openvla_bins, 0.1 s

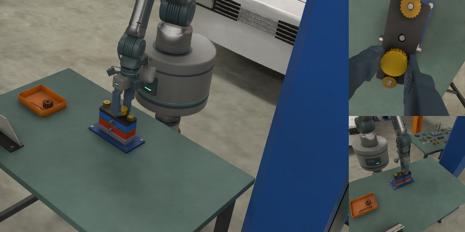R -177 -27 1862, -14 83 54, 63 -35 70, 37. Base. Camera 1170, 12 -82 -56

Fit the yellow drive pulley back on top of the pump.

128 128 128 128 128 128 1 128 128 128
